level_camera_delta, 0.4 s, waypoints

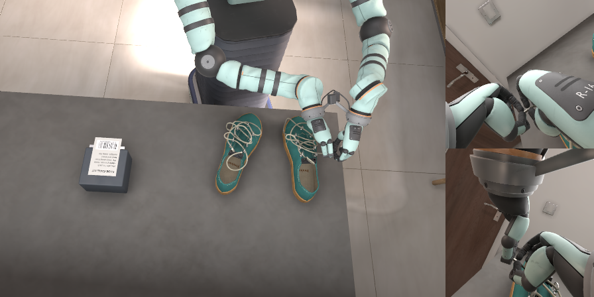R 363 918 372, 40 76 -52, -9 -53 -84, 0, tips 15 30 90, 16 45 90, 6 37 60. L 377 916 375, -20 97 -11, -1 11 99, 0, tips 15 -32 91, 16 -43 92, 6 -36 57. Base. Camera 1014, 6 92 39, 100 -6 0

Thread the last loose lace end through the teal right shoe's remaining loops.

R500500500500500500507t500496500i499508501m500500501 L500500500t501497499i501504498m500500500 B500500500
